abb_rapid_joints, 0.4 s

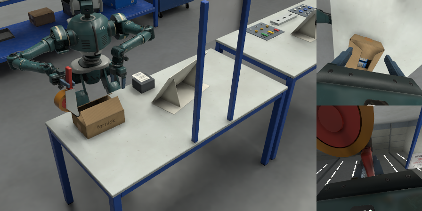R joints 80 71 -73 105 21 -19 59, 628 -313 402, 96 27 0, -27 95 -13, 22. L joints 102 13 -95 79 102 -86 -9, 498 -3 236, 2 -8 -100, 96 27 0, 94. Torso joints 384. Base. Camera 2256 -647 1468, -71 37 -60, 47 88 -1
T_ROB_R: MoveAbsJ [79.7,71.0,-73.4,104.8,21.1,-18.7,58.5], vmax, fine, tool0;
T_ROB_R: g_MoveTo 21.8;
T_ROB_L: MoveAbsJ [101.5,13.0,-94.6,78.7,102.3,-85.5,-9.2], vmax, fine, tool0;
T_ROB_L: g_MoveTo 94.4;
Set_torso [383.9];
Set_base [0.0,0.0,0.0];

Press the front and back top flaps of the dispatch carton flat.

T_ROB_R: MoveAbsJ [79.7,70.9,-73.4,104.6,21.0,-18.6,58.4], vmax, fine, tool0;
T_ROB_R: g_MoveTo 1.1;
T_ROB_L: MoveAbsJ [101.5,12.9,-94.6,78.5,102.3,-85.5,-9.2], vmax, fine, tool0;
Set_base [-22.1,42.5,-7.8];
